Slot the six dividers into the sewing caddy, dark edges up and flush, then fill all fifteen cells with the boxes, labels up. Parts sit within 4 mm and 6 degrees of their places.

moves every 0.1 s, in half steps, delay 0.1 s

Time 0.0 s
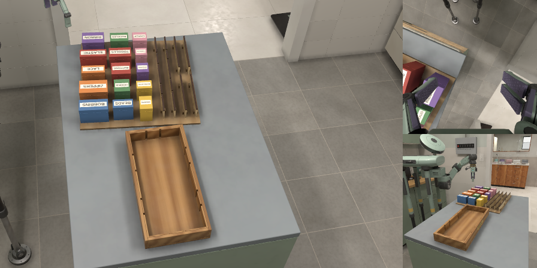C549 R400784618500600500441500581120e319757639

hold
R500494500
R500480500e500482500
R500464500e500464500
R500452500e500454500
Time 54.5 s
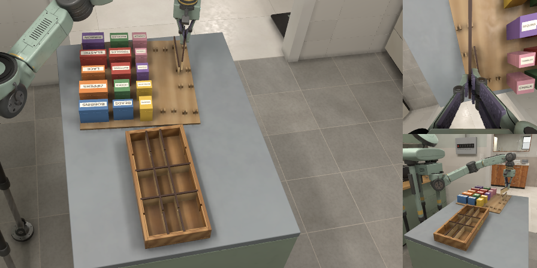C549 R509780593500600501400500510004e422743584

R494500355498550501500e501494496
R494500355498550499500e513496491
R495502359498548501500e521498485
R494502353498550501500e531498478
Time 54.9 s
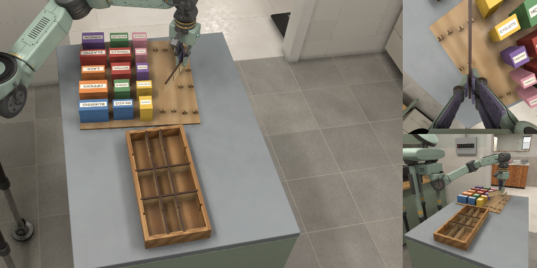C549 R507780559500600501413500549004e423741583

R496500355498550501500e539498472
R495500357498550499500e545500467
R493500357500550500500e549500460
R494500355500550500500e556502451
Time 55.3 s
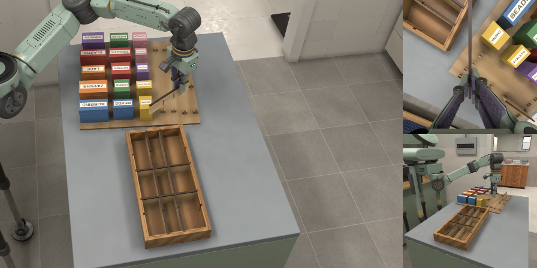C549 R506780528500600501436500577004e432740575

R494502361500548500500e555502447
R494514367498546501500e556506443
R494524376498544501500e554510443
R495536401498534499500
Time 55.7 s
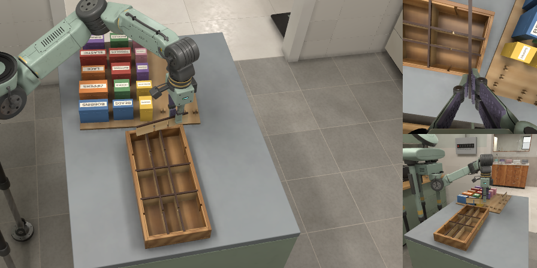C549 R505783499499600501466499594004e444741563

R497540432498522499500
R499532466498512499500
R501518490
R500508500
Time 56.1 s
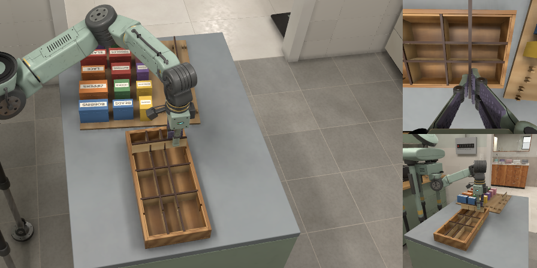C549 R504789490500600500477500597004e448745559

hold
hold
R500500500
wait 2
R502502501
hold
R502506501
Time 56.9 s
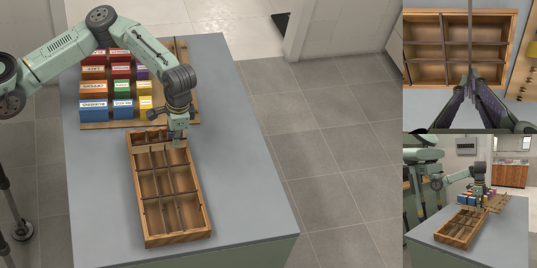C549 R504790490500600500477500597004e449745559

R500506500
R500508500
R500510500
R500512500
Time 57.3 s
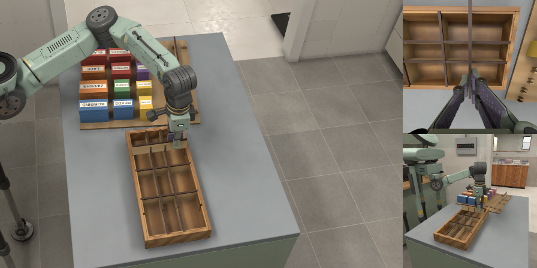C549 R505792490500600500477500597004e449746560

R500510500
R500510500
R500512500
R500512500
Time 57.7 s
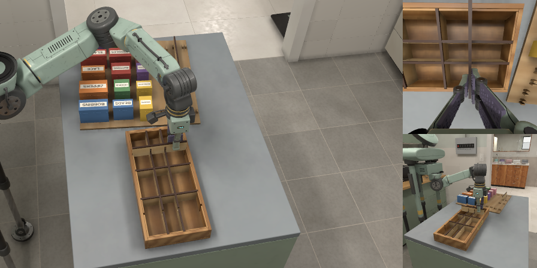C549 R505794490500600500477500597004e449747560

R500512500
R500512500e498498501
R500512500
R500510500
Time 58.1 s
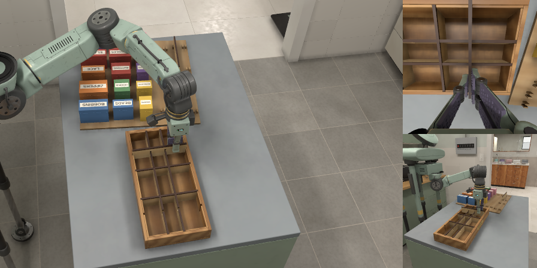C549 R505797490500600500477500597004e449748560

R500510500
R500512500
R500512500
R500512500
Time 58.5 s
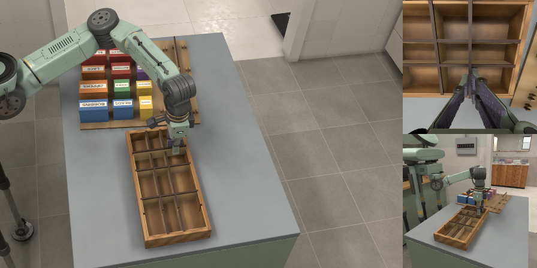C549 R505799490500600500477500597004e449749561

R500512500
R500510500
R500506500
hold
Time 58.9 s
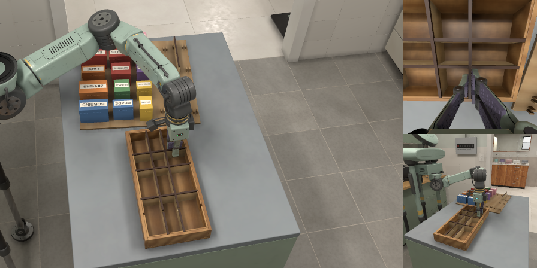C549 R505801490500600500477500597004e449750561

hold
R500502500500500500510
R500502500500500500507
hold
hold
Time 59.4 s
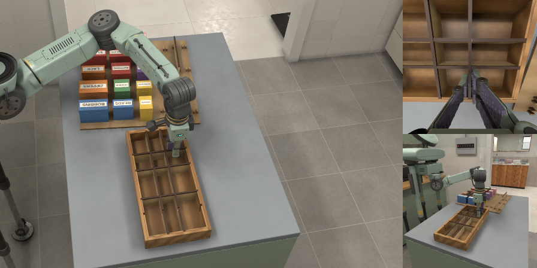C549 R505802490500600500477500597013e449750561

hold
hold
R500494500500500500505
R500484500
R499462504500502500500
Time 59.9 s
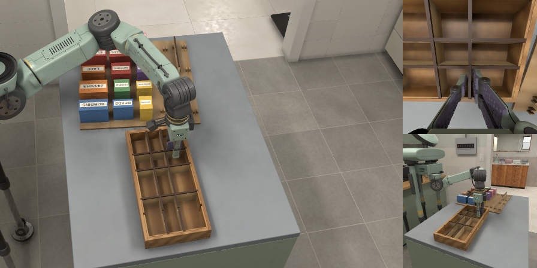C549 R505800490500600500477500597017e449750561

R499444510500506500500
R501438534500516500500e480470511
R501444563500530500500
R498464593500544500500
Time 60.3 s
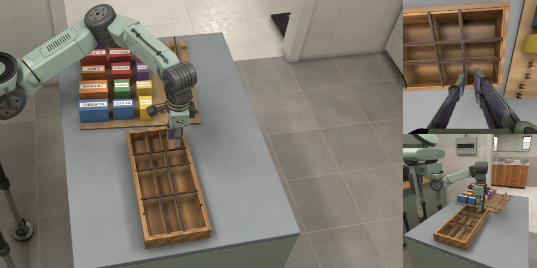C549 R504788497500600500489500599018e445745563

R499484618500556500500
R499498633502564501500e450526567
R500500639502566501500e445516561
R500500639502568501500e437494553
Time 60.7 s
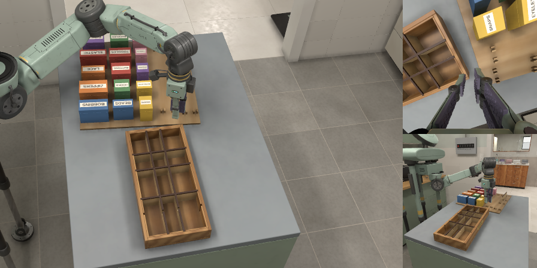C549 R504786524500600500533500594018e435749577

R499500635500566500500e444496544
R500500637500568500500e445502540
R500500637500568500500e449498533
R500500637502568499500e457500527
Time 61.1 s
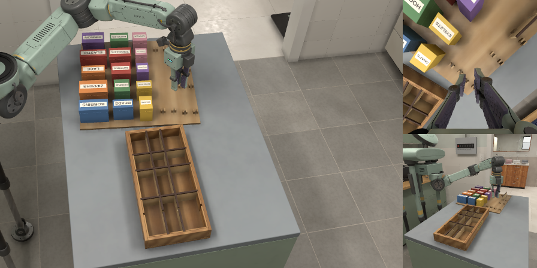C549 R504786553500600499573501568018e423749586

R499500635502566499500e469510522
R498504629502564499500e480514517
R500506616502558499500e484512512
R500512587502544501500e486502506
